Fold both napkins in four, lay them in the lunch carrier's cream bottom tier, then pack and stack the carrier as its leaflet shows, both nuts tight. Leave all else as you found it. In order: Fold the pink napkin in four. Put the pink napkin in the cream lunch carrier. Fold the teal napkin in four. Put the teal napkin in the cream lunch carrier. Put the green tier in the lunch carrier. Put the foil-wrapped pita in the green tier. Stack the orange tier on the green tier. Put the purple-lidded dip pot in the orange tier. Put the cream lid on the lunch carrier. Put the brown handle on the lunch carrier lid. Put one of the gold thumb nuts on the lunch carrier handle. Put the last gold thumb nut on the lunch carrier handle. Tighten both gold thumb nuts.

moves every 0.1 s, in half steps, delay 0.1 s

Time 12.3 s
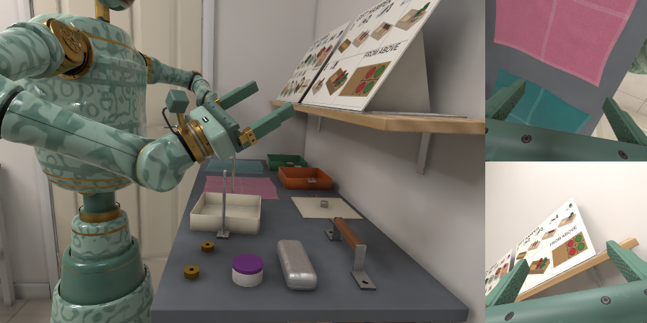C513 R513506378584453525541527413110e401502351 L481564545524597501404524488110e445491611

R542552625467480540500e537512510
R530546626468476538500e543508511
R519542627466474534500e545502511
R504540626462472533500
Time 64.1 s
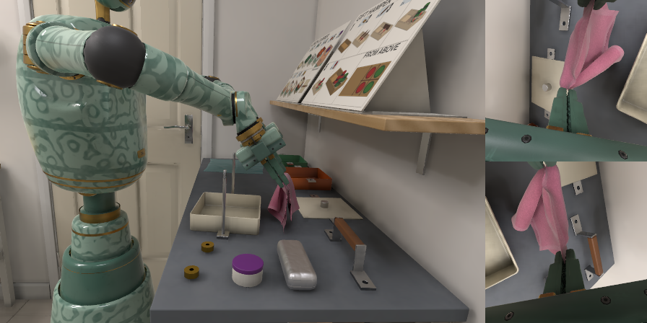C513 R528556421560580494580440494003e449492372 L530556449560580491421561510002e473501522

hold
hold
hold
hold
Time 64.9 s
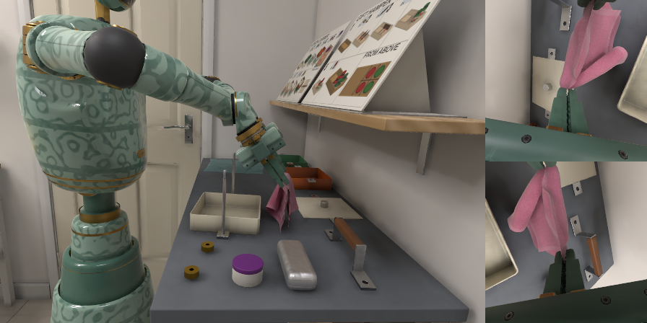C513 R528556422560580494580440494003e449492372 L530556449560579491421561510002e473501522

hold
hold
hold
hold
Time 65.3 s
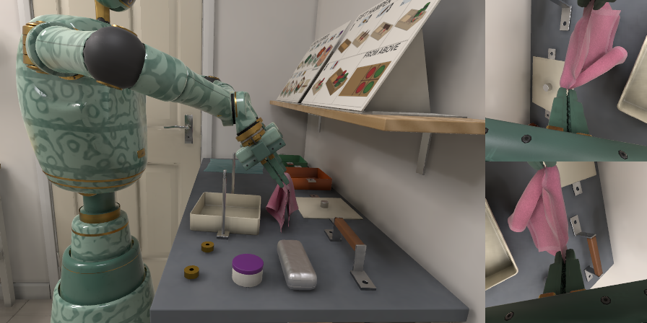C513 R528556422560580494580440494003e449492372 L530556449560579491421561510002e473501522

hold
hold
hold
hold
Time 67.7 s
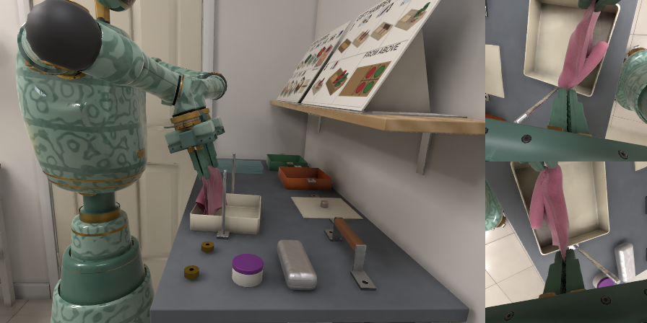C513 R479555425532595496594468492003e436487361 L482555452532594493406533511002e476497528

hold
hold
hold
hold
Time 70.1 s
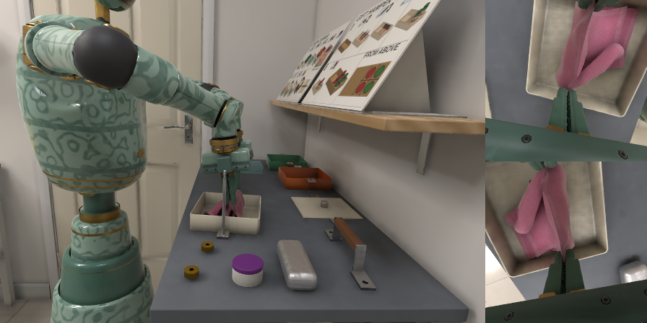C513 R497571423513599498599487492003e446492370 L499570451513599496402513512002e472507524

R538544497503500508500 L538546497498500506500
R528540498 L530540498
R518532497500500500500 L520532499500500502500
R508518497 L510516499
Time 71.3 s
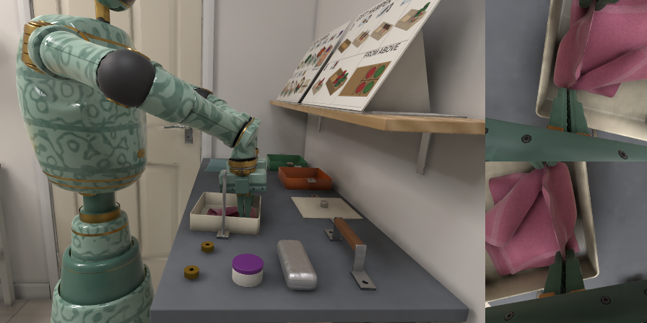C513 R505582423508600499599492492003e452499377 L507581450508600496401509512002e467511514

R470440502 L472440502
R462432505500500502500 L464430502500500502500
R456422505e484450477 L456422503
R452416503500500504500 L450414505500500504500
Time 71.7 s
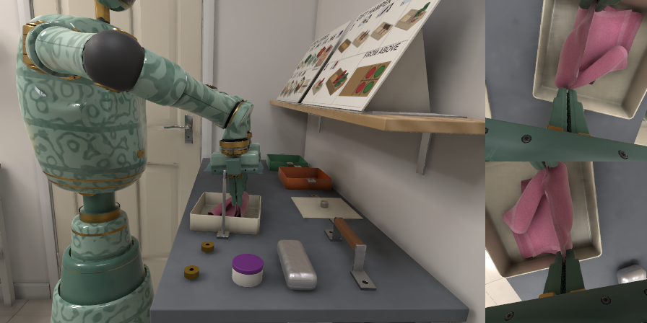C513 R498569423508600499599492492003e449493372 L501568450509600495401509512002e471508521

R444416504 L444414506
R438422506498500506500 L438420506502500506500
R430430507499500510500 L430430505503500510500
R422440507501500514500 L422440507503500512500
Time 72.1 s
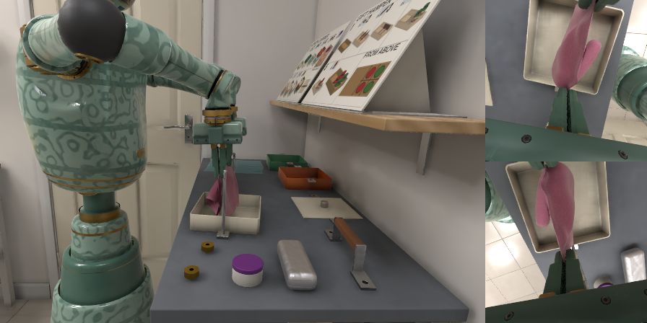C513 R487552424506600499599494492003e444483367 L489551452506600496401507512002e475499526

R414456508501500516500 L414454508503500514500
R408474508501500516500 L408472508503500516500
R410494508501500518500 L410492508501500520500
R416510508501500518500 L416508508501500518500
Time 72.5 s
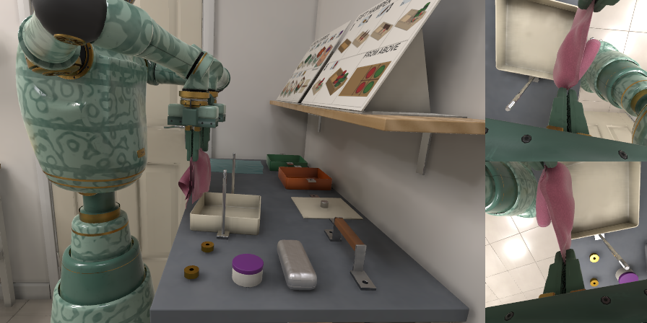C513 R469544426497600500600503491003e438477363 L471543453497600497401497512002e476492528

R440532506501500512500 L440532506501500512500
R466550504500500506500 L466552502
R486552501 L486552501502500504500
R494542500500500502500 L496542500
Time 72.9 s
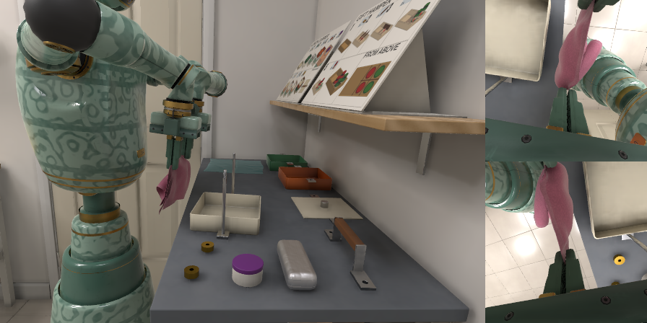C513 R458552427490599501599510492003e436480361 L461551454490599497401490512002e476496529

R498522500 L498522500
L498508500
hold
hold
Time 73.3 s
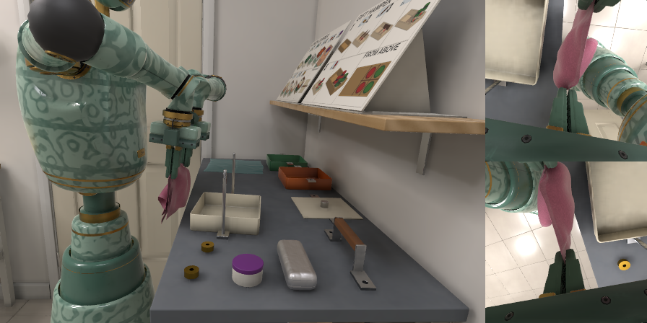C513 R458556427489599501599511492003e437483362 L461555454489599498401490512002e475499528

hold
hold
hold
hold
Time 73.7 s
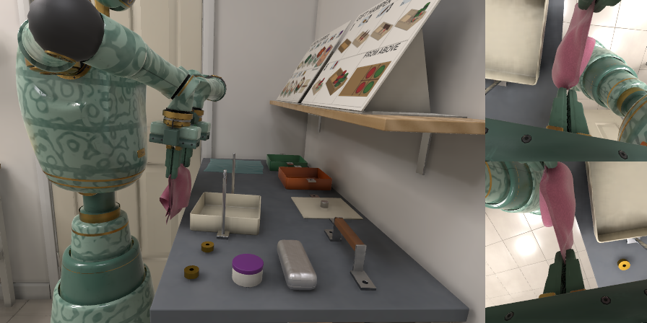C513 R458556427489599501599511492003e437483362 L461555454489599498401490512002e475499528

hold
hold
hold
hold
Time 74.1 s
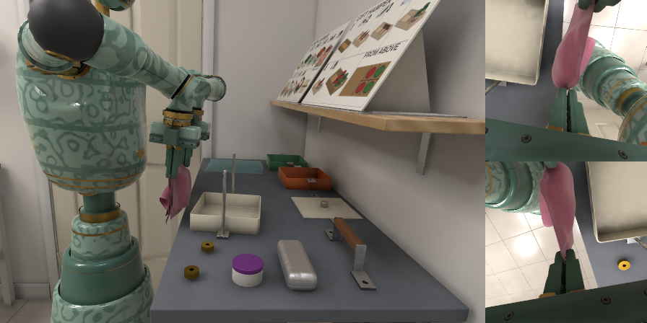C513 R458556427489599501599511491003e437483362 L461555454489599498401490512002e475499528

hold
hold
hold
hold
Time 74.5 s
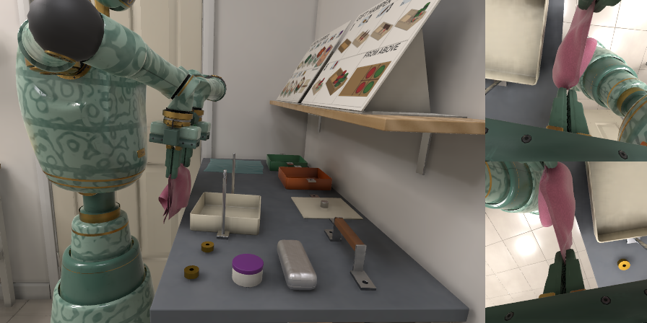C513 R458556427489599501599511491003e437483362 L461555454489599498401490512002e475499528

hold
hold
hold
hold
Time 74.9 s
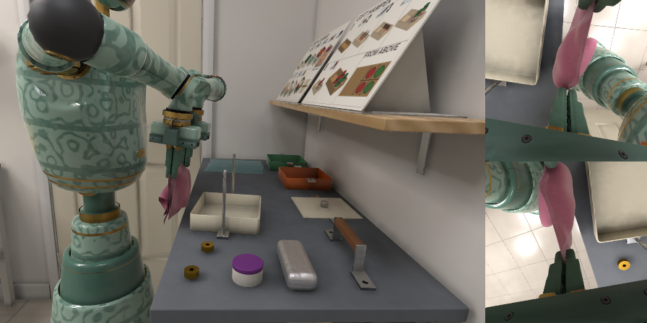C513 R458556427489599501599511491003e437483362 L461555454489599498401490512002e475499528

R502500500 L502500502
R516508499 L516508501
R534516500 L534516500
R552524499 L554522496
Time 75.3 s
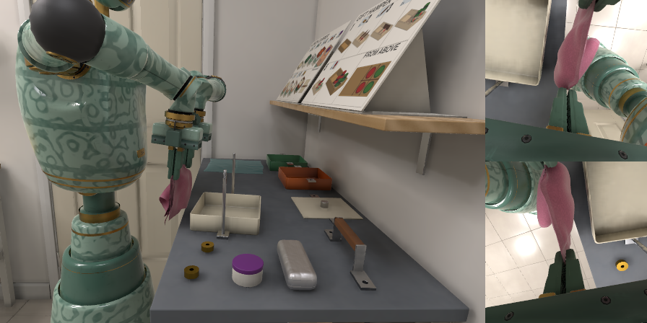C513 R461557427489599501599511491003e437483362 L463556454489599498401490512002e475500528

R564526496 L566526496498500498500
R570524493500500496500 L570526495498500496500
R570522495500500494500 L570524495500500494500
R568522495500500494500 L568522495499500492500
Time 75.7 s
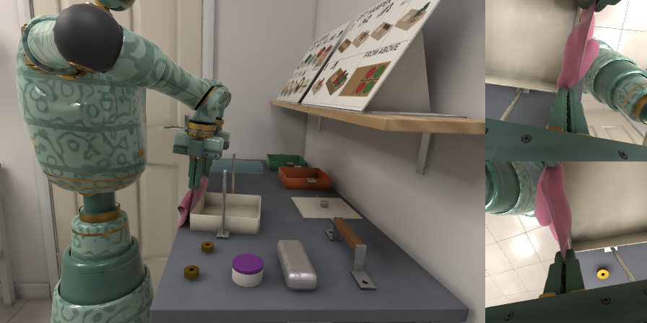C513 R474562426490599501599510492003e442486366 L477562453490599497401491512002e474503528

R566524494499500492500 L566522496499500492500
R564526494499500488500 L564524496499500488500
R560526494499500486500e515510515 L560526494499500486500
R556526494499500486500 L556528494497500486500
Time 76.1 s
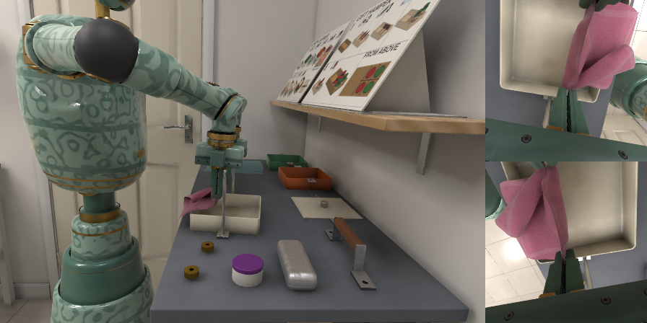C513 R488568424496600500600504492003e447490370 L490567452496600497401496512002e472506524

R554530496499500486500 L552530497497500486500
R546532497499500488500 L546532497499500488500
R536530496499500490500 L538532495499500490500
R530532496499500492500 L532532496499500492500
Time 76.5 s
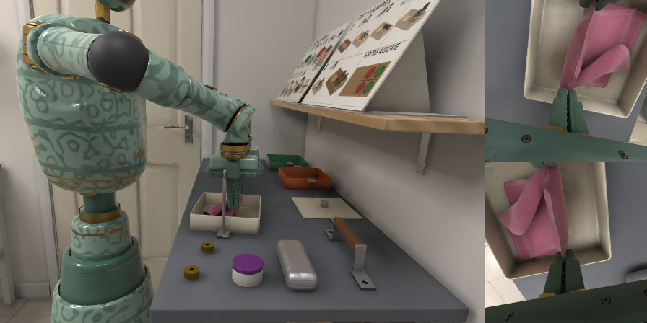C513 R498574424504600499600496492003e450493374 L501573451504600497401504512002e470509520

R526532498500500494500 L526532498499500492500
R522528499 L520528497
R516524499500500496500 L518524497500500496500
R508514499
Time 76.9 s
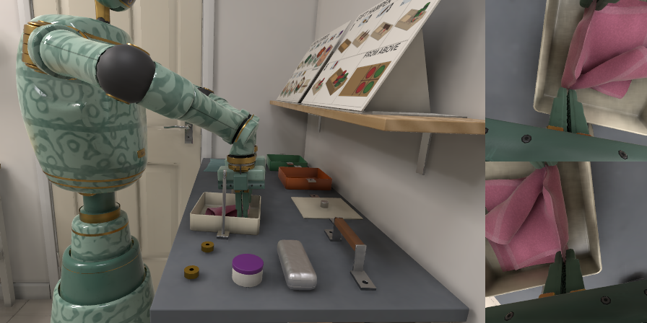C513 R504581423507600499599493492003e452498377 L506580450507600496401508512002e467511516

L502504500
hold
hold
L500500500500500498513
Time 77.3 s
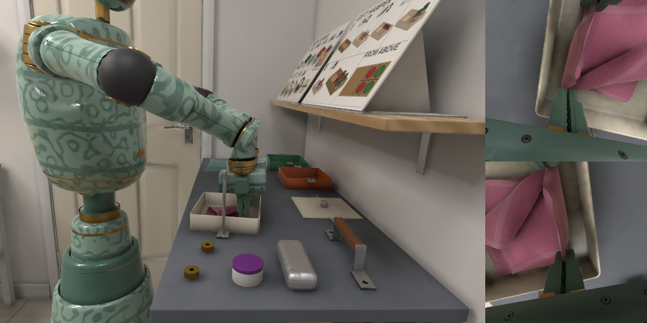C513 R504582423508600499599492492003e452499377 L507581450508600496401508512002e466511514

hold
hold
hold
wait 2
L498494500
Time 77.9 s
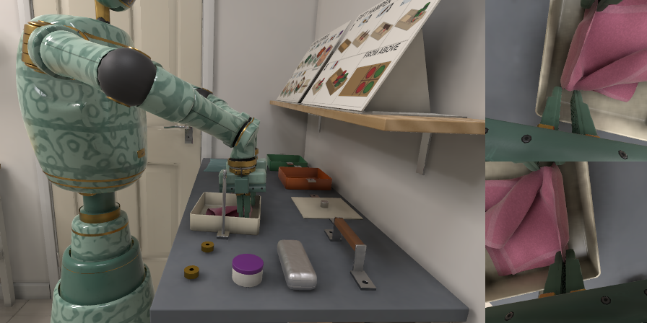C513 R504582423508600499599492492003e452499377 L507581450509600496401509512015e467511514

L500478500
L500460500498500500500
L496450498496496496500
L487450493493488492500
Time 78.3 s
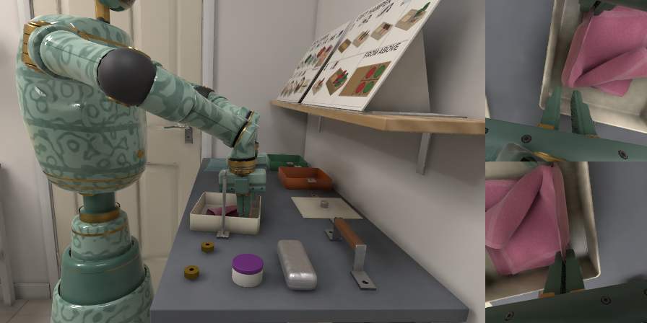C513 R504582423508600499599492492003e452499377 L507576450509599495401510511015e468510516

L473466486485472483500
L460482479476460476500
L452494471476460474500
L451500461480466477500
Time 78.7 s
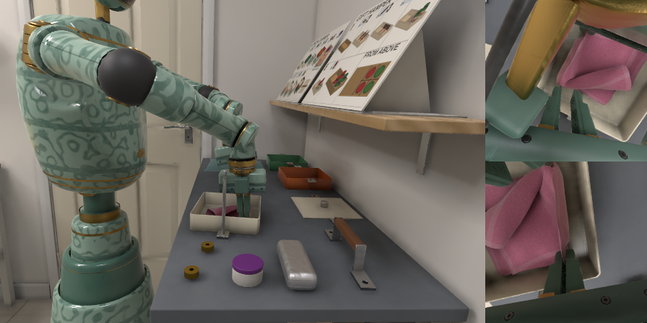C513 R504582423508600499599492492003e452499377 L501570447525596487404523488015e472509524

L452510445487480487500
L458522437
L471532450
L486534473
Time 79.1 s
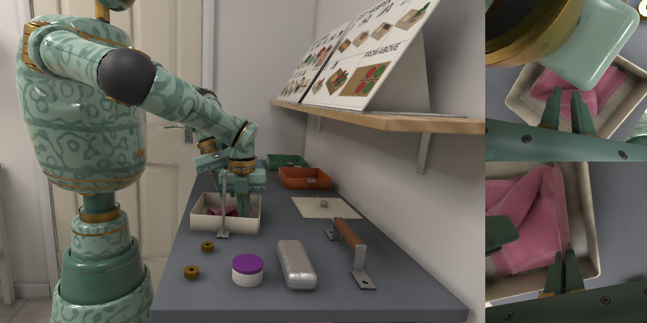C513 R504582423508600499599492492003e452499377 L492573435535592483408530474015e468512519

L493526490
R500490506
hold
hold
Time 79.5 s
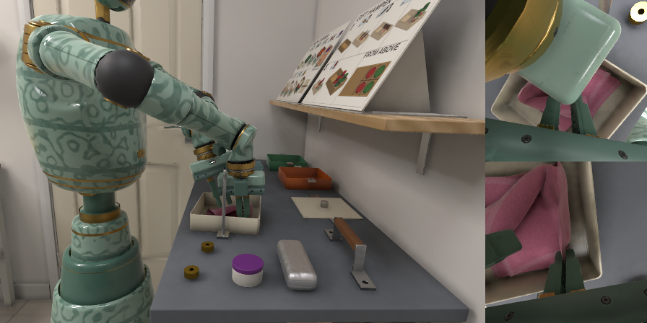C513 R504583422510600499599490493003e451500376 L491575433535592481408529474015e466514516

L494500504500496498500
L488490507492490495500
L486490505487488493500
L484498499487488493500
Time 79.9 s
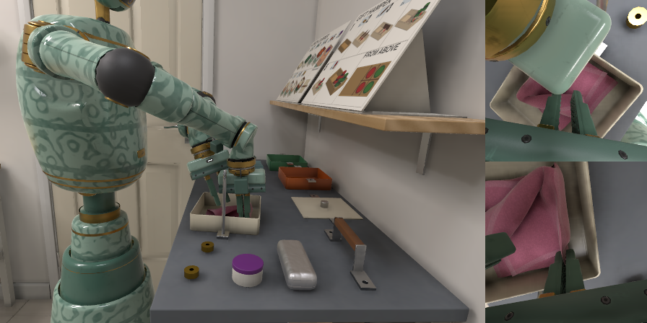C513 R505582423509600499599491492003e451499377 L489574433538590478410530468015e467514518

L484504493485490493500
L485506491485490493500
L492502495e498504502
L496500498496498498500e500496500
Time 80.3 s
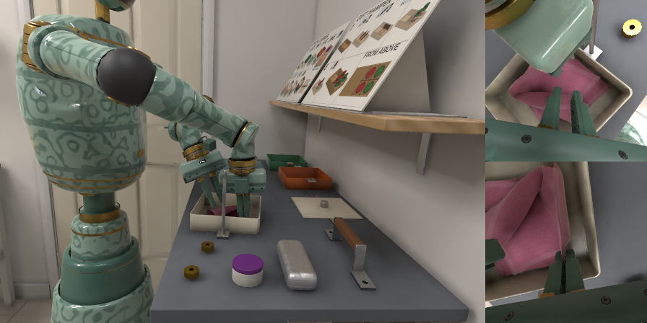C513 R504582423508600499599492492003e452499377 L486575432544586472414530458015e466517520

hold
hold
hold
hold
L497510490496502498500
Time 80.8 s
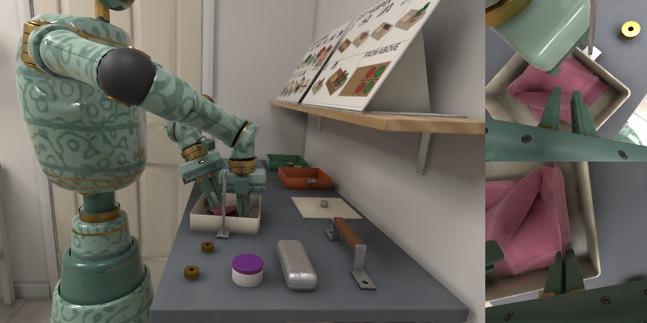C513 R504582423508600499599492492003e452499377 L486575432544585472415530458015e466517520

L495524484492502499500
L493534486494502498500
L498534498
L495524516
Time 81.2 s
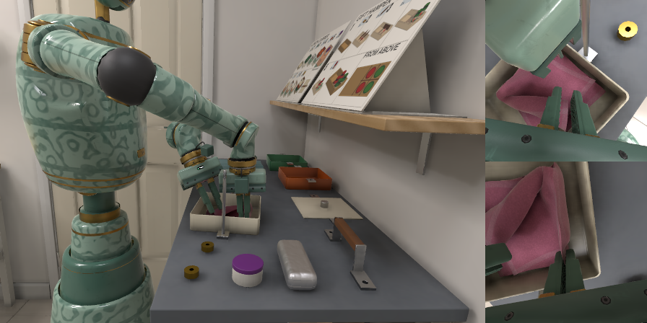C513 R504582423508600499599492492003e452499377 L485579430545584468414530458015e464520519

L494508532
L495500542
L497498546
L497496546
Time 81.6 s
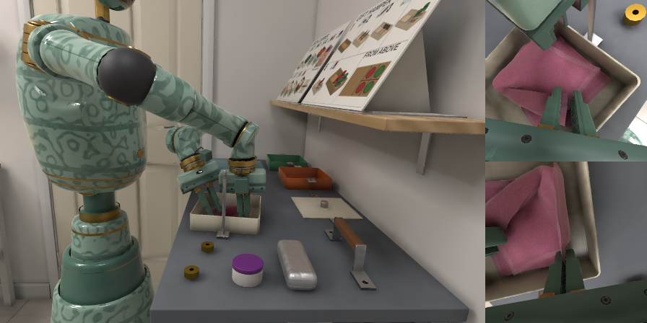C513 R504582423508600499599492492003e452499377 L485582435545583468414530458015e465522525

L499494546e517494545
L501492546
L503488546
L505480544
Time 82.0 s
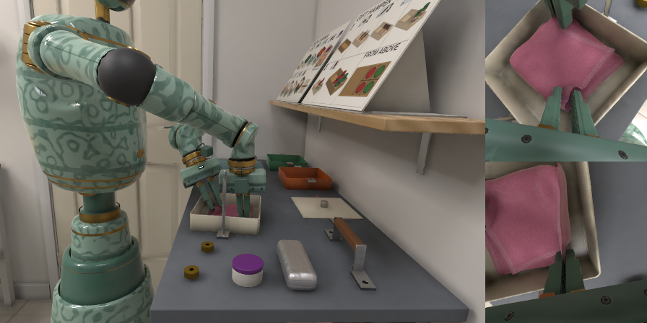C513 R504582423508600499599492492003e452499377 L485581445545583468414530458015e468521534

L507476540
L506482524
hold
hold
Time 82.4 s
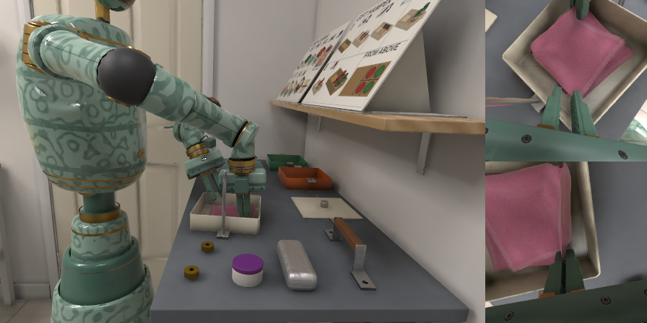C513 R504582423508600499599492492003e452499377 L486577453545583468414530458015e471519542

hold
hold
R500498500500500500516 L496478500500500500504
L492458507
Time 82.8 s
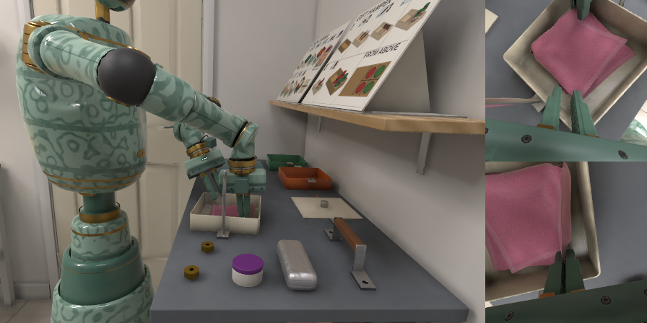C513 R504582423508600499599492492003e452499377 L486577452545583468414530458015e471519542

L490450529
R500498502 L490456557e514472553
R506486502 L490468585e507474580
R512470501 L489480603502500502500e499478600
